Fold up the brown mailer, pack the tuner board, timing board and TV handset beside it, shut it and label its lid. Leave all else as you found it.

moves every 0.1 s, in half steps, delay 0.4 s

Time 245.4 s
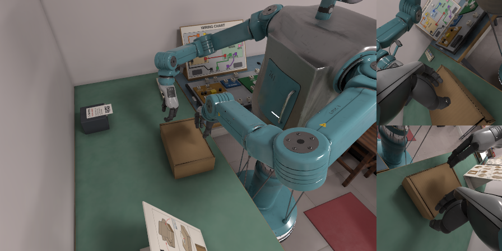C543 R477652436461590520544538419029t515525624i521569625m504569626e523604502 L515646401489599497525499403041t515481624i521425626m504425625e554582315

R485504522509492509500 L488496496500502498500
R473506539514486516500 L480492495
R468506544518484519500 L476492495501502496500
R465508550521482521500 L473492494501504496500
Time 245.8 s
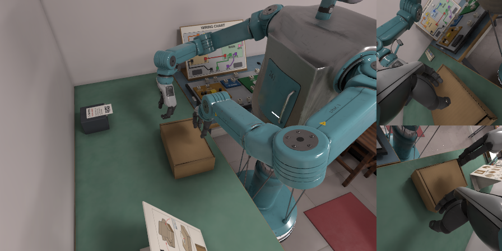C543 R476652437459589521545539420030t515524624i521569625m504569626e523604502 L514646400489599497525499403041t515481624i521425626m504425625e554582315

R453512566527474528500 L465488491503504496500
R440516583532468535500 L459486490503504494500
R435518590533466537500 L455486488501506494500
R435520592535466537500 L455484490501506494500
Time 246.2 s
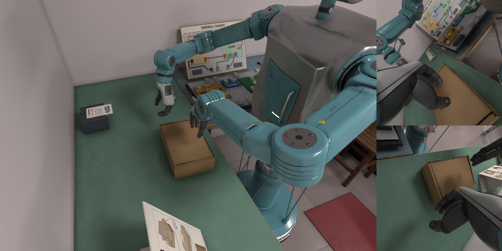C543 R470653445447581525547553429030t515524624i521569625m504569626e523603505 L510645399492600497523499403041t515481624i521425626m504425625e553582317

R435522592535466539500 L459484490501506494500
R435522592535464539500 L463488491501504496500
R435524594537464539500 L467490492501502496500
R440522589535466539500 L474492495501502496500e490492517
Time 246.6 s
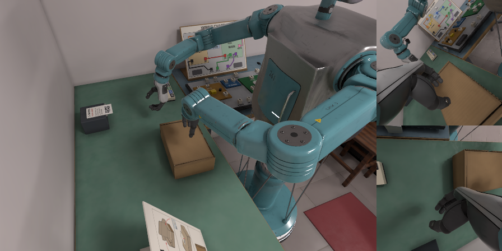C543 R457656463423559526544578456030t515524624i521569625m504569626e526601513 L502642397496600499519500402041t515481624i521425626m504425625e551583320

R450516570528472532500 L480494495500502498500
R467512548519478523500 L486494496500502500500
R485506524 L492496497
hold
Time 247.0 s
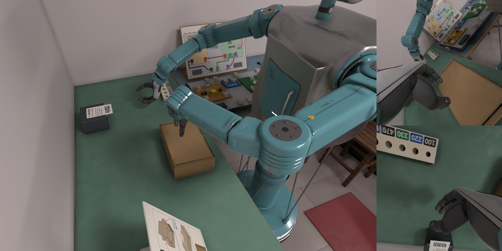C543 R442659482405528516527596489030t515524624i521569625m504569626e531601520 L494639396499600500516500401041t515481624i521425626m504425625e548582325

R500500500500500502500
hold
hold
hold
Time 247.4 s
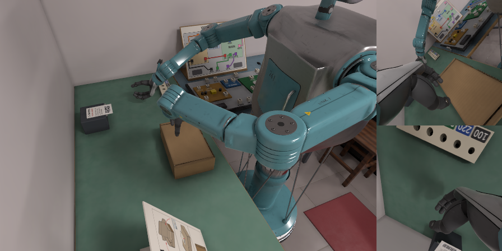C543 R436661490401514505514599503030t515524624i521569625m504569626e533602521 L492638395500600500515500401041t515481624i521425626m504425625e547582326

B500500507
B500500523
B500501540
B500501547
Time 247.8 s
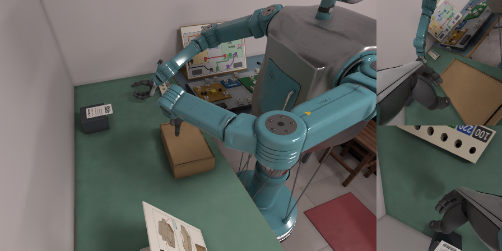C543 R436661490401513505513599503030t515524624i521569625m504569626e533602521 L492638395500600500515500401041t515481624i521425626m504425625e547582326

B500501542
L500500502 B500500528
hold
hold
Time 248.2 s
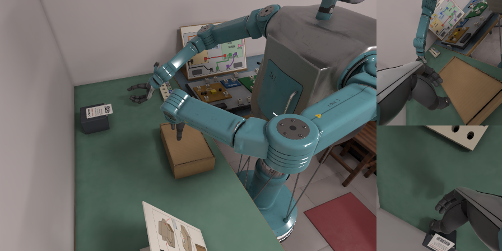C543 R431661475401513497513599504030t515524624i521569625m504569626e523602512 L495638384500600500524500403041t515481624i521425626m504425625e558582319

hold
hold
hold
hold
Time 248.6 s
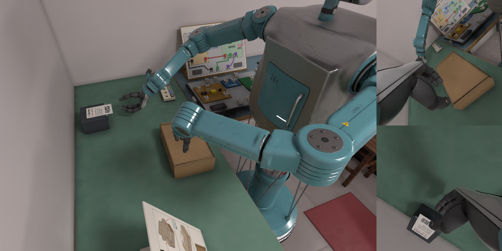C543 R428661462401513490513599505030t515524624i521569625m504569626e519602507 L498638376500600500530500405041t515481624i521425626m504425625e563582317

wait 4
R483506494
R467512488
R460516483
R458516482
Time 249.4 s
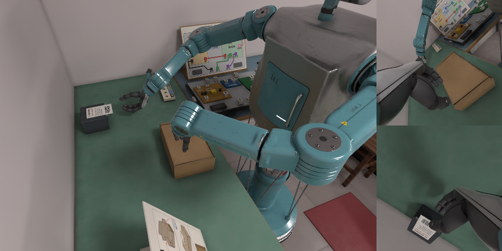C543 R428661462401513490513599505030t515524624i521569625m504569626e519602508 L498638376500600500530500405041t515481624i521425626m504425625e563582317

R464510485
R469506488
R473504490
R475502491
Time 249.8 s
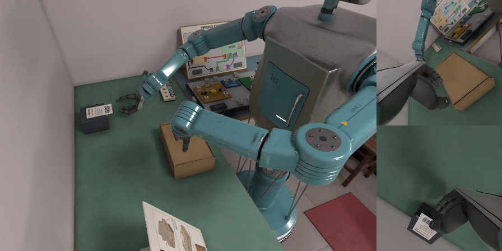C543 R421664459401513490513599505030t515524624i521569625m504569626e516604499 L498638376500600500530500405041t515481624i521425626m504425625e563582317

R485500494
R494500497
hold
hold
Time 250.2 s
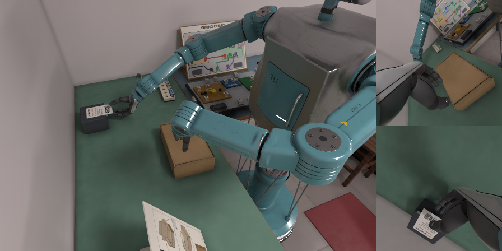C543 R414665457401513490513599505030t515524624i521569625m504569626e513605491 L498638376500600500530500405041t515481624i521425626m504425625e563582317

hold
Rt500506500i500496500m500495500
hold
Ri500496500m500494500
Rt500505500i500495500m500494500
Rt500504500m500494500
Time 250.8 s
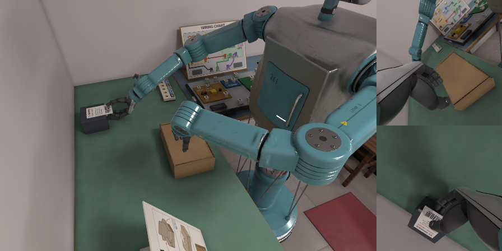C543 R413665456401513490513599505030t515524624i521569625m504569626e513605489 L498638376500600500530500405041t515481624i521425626m504425625e563582317

Rt500504500i500495500m500494500
Rt500505500i500495500m500494500
Rt500505500i500495500m500494500
Rt500505500i500495500m500494500
